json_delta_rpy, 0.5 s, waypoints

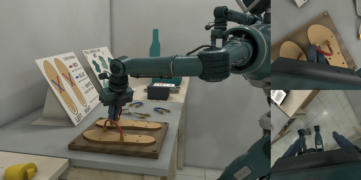R 315 -159 260, 0 0 -100, 0 -100 0, 110. L 352 583 63, 32 -9 -94, -27 -96 0, 7. Base. Camera -350 1223 375, 66 -72 -21, -74 -68 0

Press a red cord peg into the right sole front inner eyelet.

{"right": {"position": {"x": -0.2, "y": 0.0, "z": -0.4}}, "left": {"position": {"x": -0.6, "y": 0.7, "z": -4.9}, "rotation": {"roll": 0.0, "pitch": 1.5, "yaw": 0.1}, "grip": 0.00}}
